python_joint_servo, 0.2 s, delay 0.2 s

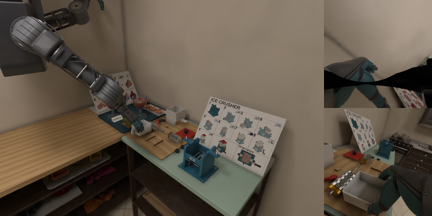R joints 42 27 -89 84 16 -94 162, 474 -188 938, 30 2 -95, 10 -100 1, 78, tips 15 1 125, 21 94 125, 4 95 125, -12 88 122. L joints 104 -20 53 87 -64 -115 -54, 532 393 1635, 0 0 -100, -100 0 0, 96, tips 15 12 123, 21 -106 124, 4 -106 125, -13 -107 122. Torso joints 708. Base. Camera -60 -1094 1551, 57 70 -42, 78 -63 0
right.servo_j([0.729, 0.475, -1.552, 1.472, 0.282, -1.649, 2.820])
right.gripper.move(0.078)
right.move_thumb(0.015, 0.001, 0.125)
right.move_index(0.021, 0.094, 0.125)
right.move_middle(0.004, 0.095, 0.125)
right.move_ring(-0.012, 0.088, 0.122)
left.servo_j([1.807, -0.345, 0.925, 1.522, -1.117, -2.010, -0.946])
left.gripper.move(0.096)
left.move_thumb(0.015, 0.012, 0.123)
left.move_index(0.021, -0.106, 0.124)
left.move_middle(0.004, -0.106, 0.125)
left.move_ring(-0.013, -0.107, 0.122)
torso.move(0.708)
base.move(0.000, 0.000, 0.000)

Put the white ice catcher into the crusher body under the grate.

right.servo_j([0.724, 0.711, -1.560, 1.725, 0.274, -1.657, 2.842])
right.gripper.move(0.063)
right.move_thumb(0.016, 0.032, 0.123)
right.move_index(0.020, 0.074, 0.125)
right.move_middle(0.004, 0.085, 0.125)
right.move_ring(-0.013, 0.089, 0.122)
left.servo_j([1.807, -0.345, 0.925, 1.521, -1.117, -2.010, -0.945])
